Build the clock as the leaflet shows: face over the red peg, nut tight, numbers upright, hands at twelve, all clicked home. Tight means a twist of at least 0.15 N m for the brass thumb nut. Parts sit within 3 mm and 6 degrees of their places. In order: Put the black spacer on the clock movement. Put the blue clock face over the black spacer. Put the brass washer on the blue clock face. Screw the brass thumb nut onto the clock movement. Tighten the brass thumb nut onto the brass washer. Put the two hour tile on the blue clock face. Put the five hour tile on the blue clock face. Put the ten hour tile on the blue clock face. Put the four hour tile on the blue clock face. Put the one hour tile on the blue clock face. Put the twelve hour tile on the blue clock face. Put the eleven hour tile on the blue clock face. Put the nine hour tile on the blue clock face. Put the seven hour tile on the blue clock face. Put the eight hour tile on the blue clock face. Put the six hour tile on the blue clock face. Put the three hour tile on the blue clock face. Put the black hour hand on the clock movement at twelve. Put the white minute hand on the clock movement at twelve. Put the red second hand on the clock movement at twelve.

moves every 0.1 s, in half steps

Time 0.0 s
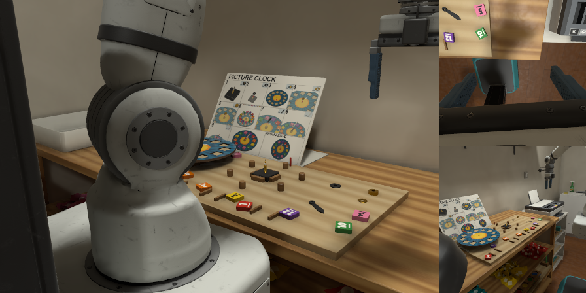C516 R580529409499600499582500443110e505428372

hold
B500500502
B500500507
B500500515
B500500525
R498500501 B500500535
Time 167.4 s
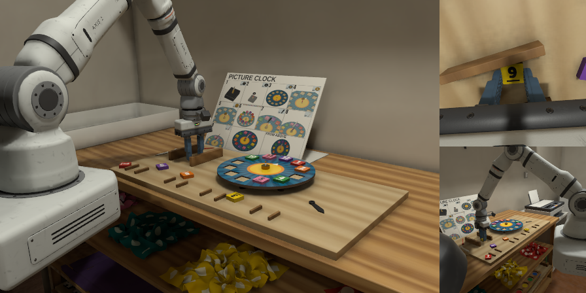C516 R476596550500600500419500441031e449465497

R499480498
R499456498
R506424494500492500500
R514410488500478500500
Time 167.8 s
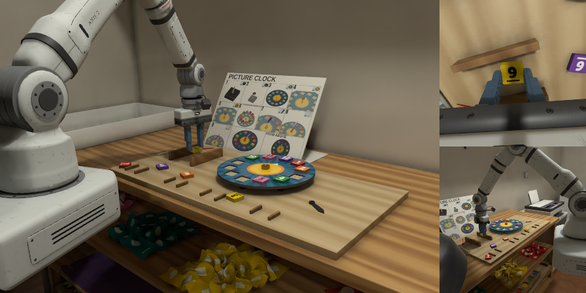C516 R477588549500600500420500440031e448460493

R533434473500450500500
R550474462500424500500
R561498458497410499500
R561500458499408498500
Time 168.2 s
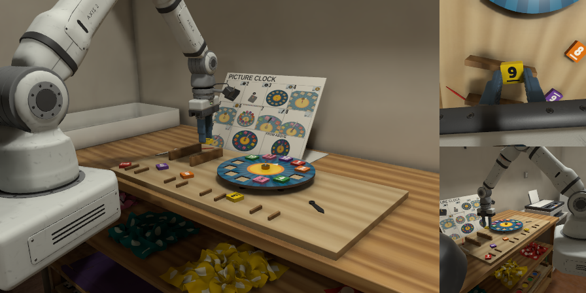C516 R488579541500600500466500406031e451454486

R559498454499408498500
R559498454499408498500
R560500456499408498500
R558500457499410498500
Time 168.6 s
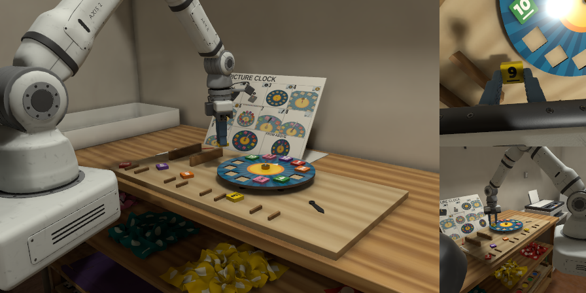C516 R500579532500600500532500405031e457454481

R555502459499418498500
R547506465499428498500
R534522475500446500500
R523536483498464501500
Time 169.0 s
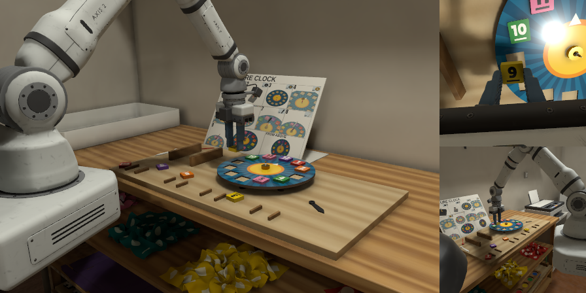C516 R509582525499600500571501430031e463455478

R511536492499482498500
R504524498
R498512501
R500504500
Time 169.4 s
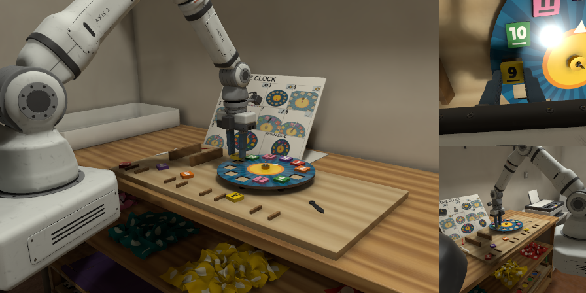C516 R510587525500600500575500433031e465459479

hold
hold
hold
hold
R500506500
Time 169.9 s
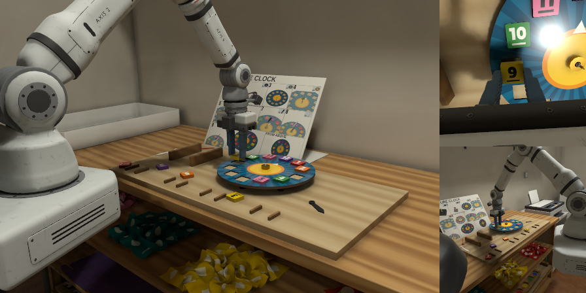C516 R510587524500600500574500433031e465459479

R498514501
R499516503
R500514500
R500514500
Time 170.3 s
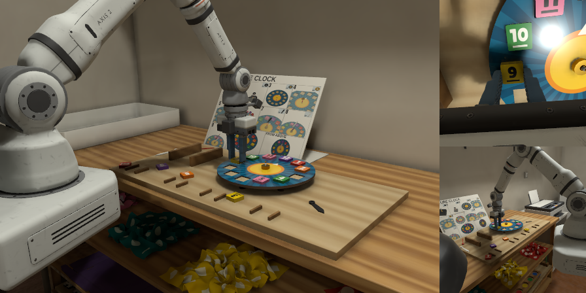C516 R510590525500600500574500433031e466460481

R500514500
R500516500
R500522500
hold
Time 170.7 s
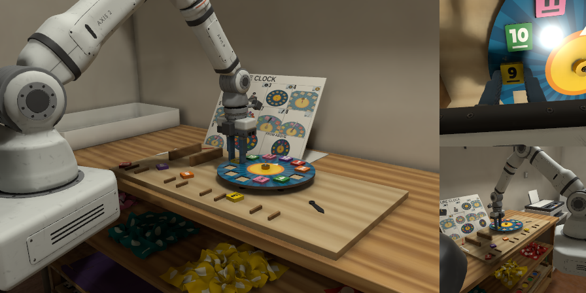C516 R510591525501600500574500433031e467461481

hold
R500518500
hold
R500516500
R500510500
R500502500498500501511
R500500500
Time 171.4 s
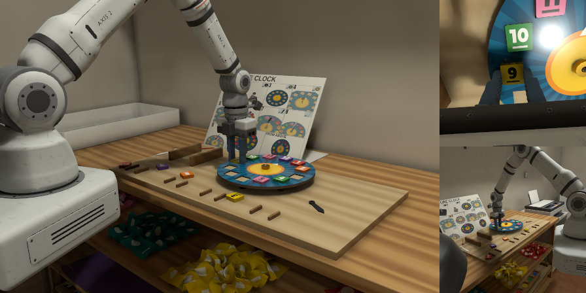C516 R510591525501600500574500433031e467461481

hold
hold
hold
hold
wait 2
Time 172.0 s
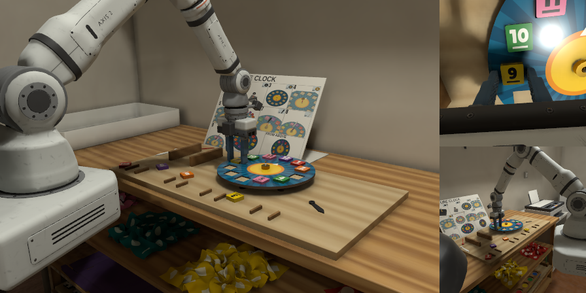C516 R510591525500600500574500433042e467461481

R499478498
R491456500500502500500
R457450505501512502500
R418460513501522502500
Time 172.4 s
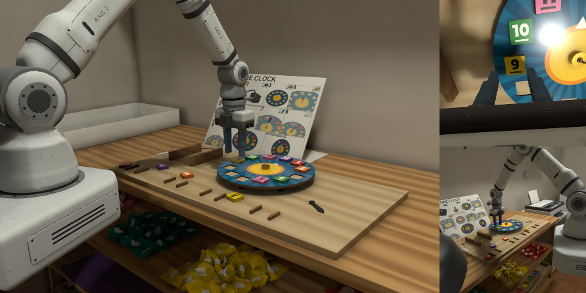C516 R506584525500600500572500431042e463456479

R389478517500530500500
R378492519500534500500
R374500519500534500500
R374502519501536502500
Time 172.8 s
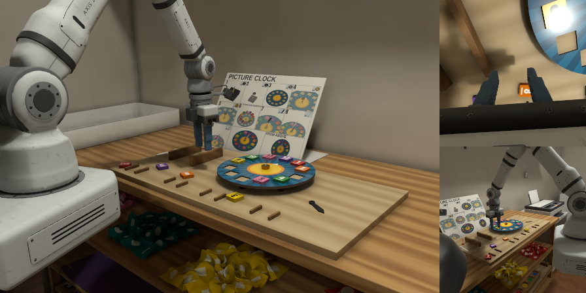C516 R485581529500600500557500418042e449449480

R372500520501536502500
R373500517501536502500
R374500519499534503500
R374500519499534503500
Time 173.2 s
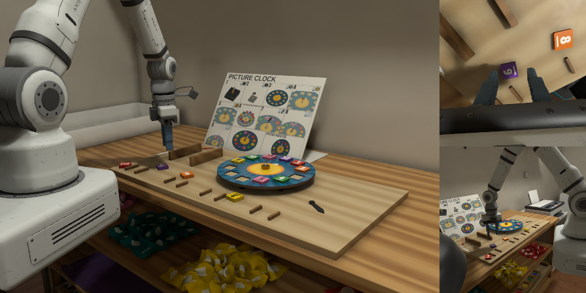C516 R455581533501600500530500405042e435446483

R372500520501536502500
R374500519501536502500
R384506518501532502500
R401516515501526502500
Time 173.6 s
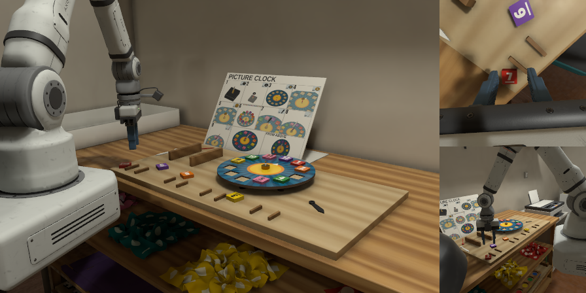C516 R429582537501600500506500400042e421445485

R437536509499518503500
R470550507
R493544504
R498530501
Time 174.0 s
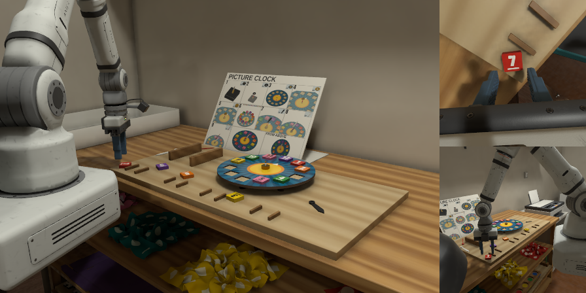C516 R420590539500600499497499400042e417450492

R499514498
hold
hold
hold
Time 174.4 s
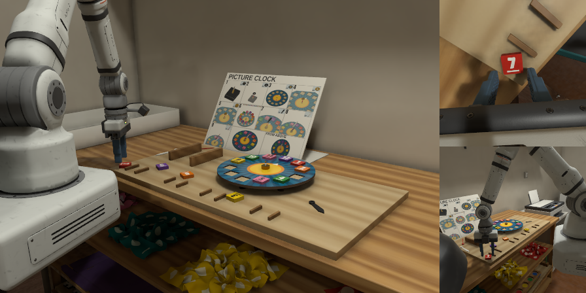C516 R420592538500600500498500400042e417451493

R502510499502498499500
R504520498502496499500
R502520499500496500500
R503514501500496500500
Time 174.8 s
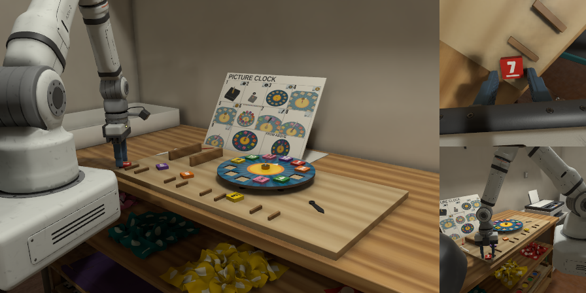C516 R421595538500600500500500400042e418453495

hold
hold
hold
R500500500500500500479
hold
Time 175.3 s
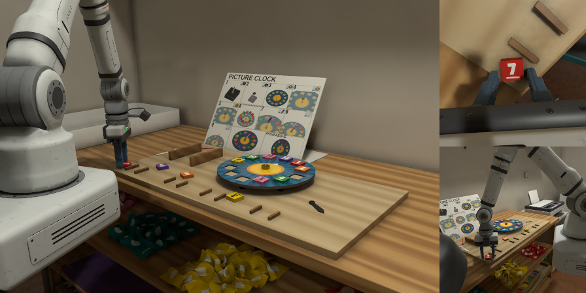C516 R421596538500600500501500400038e418454495

hold
hold
hold
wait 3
R499478498
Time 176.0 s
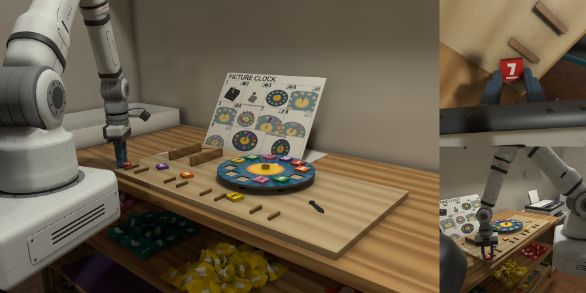C516 R421596538500600500501500400031e418454496

R504456495500498500500
R530446484500492500500
R560450472500484500500
R590468460500474500500
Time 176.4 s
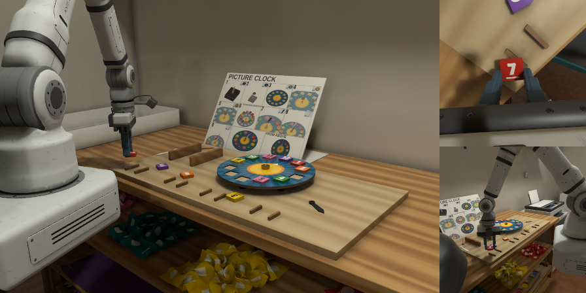C516 R429585534500600501509501400031e421447487

R606488451499470498500
R613498448499468498500
R613500448499468498500
R613500448499468498500
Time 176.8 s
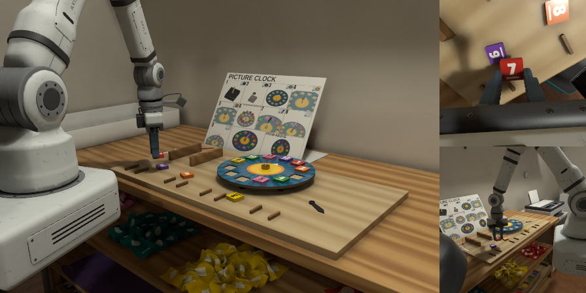C516 R452585523499600500532501405031e434444481

R613500448499466498500
R614500447499466498500
R614500447499468498500
R614500449499468498500
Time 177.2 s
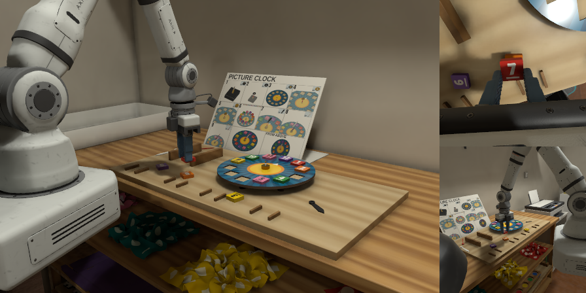C516 R476585512499600500554501416031e447445475

R611502449498468496500
R604502452498470496500
R592500456499474498500
R575500466499478498500
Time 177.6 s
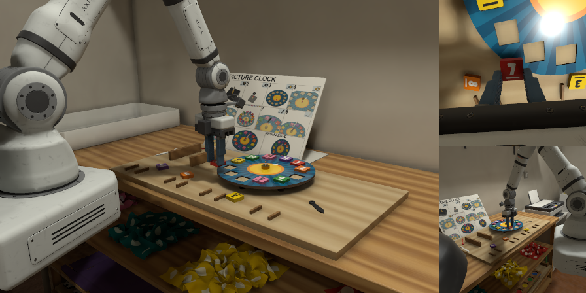C516 R497585502499600500570501428031e459447469

R558504473499484498500
R538510482499490498500
R522512490500494500500
R510508497
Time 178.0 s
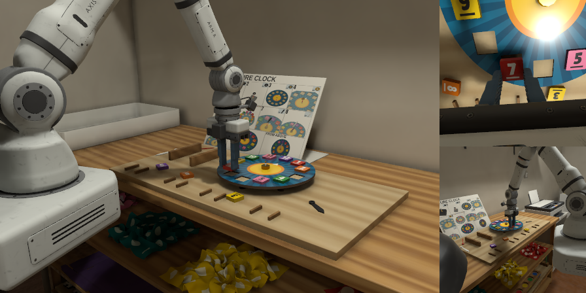C516 R504587499500600500575500434031e464449467

hold
hold
hold
R498506501
R498514501
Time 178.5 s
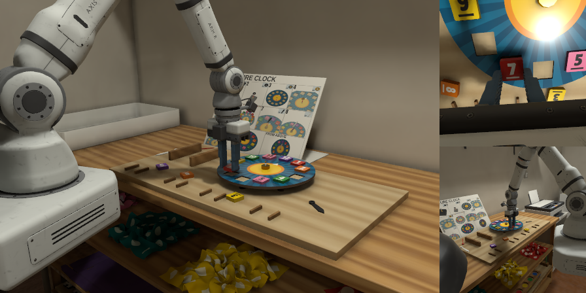C516 R504588499500600500575500434031e465450467

R498516501
R500514500
R500514500
R500514500
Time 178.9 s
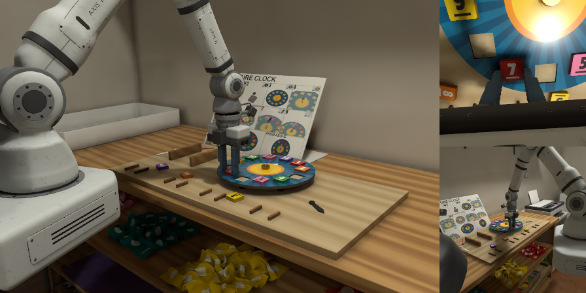C516 R504590499500600500575500434031e466452469

R500516500
R500522500
R500522500
hold
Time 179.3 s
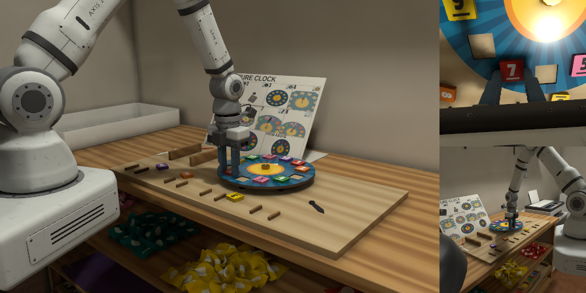C516 R504591499500600500575500434031e467452469

hold
R500510500
R500502500500500500511
hold
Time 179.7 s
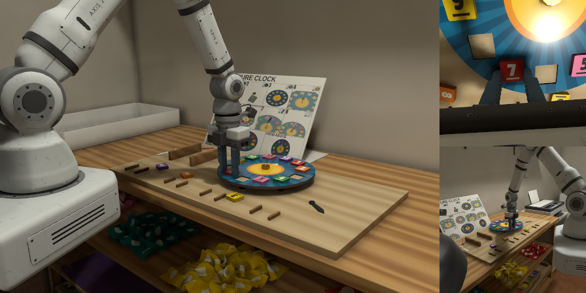C516 R504591499500600500575500434031e466452469

R500500500
hold
hold
hold
R498480501
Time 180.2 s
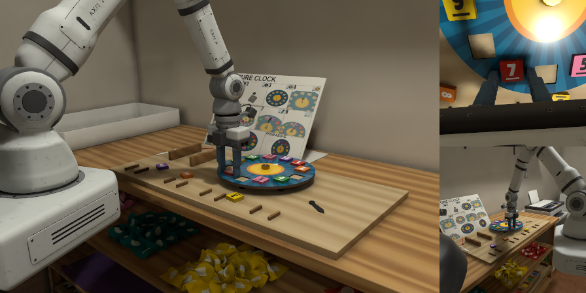C516 R504591499500600500575500434042e466452469

R492460502500502500500
R465450515500512500500
R430456531500524500500
R406474545500532500500
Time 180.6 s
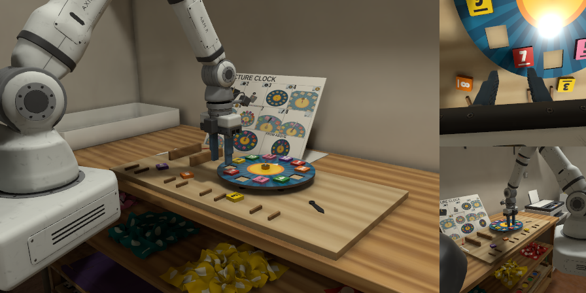C516 R497582502500600500569500427042e458446467

R394494549500536500500
R401510545501534502500
R416520539501530502500
R447536524501518502500
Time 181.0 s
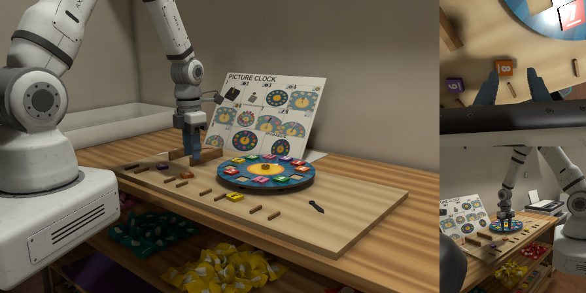C516 R476583512500600500549500413042e448444473

R476548511501508502500
R495544503
R500530500
hold
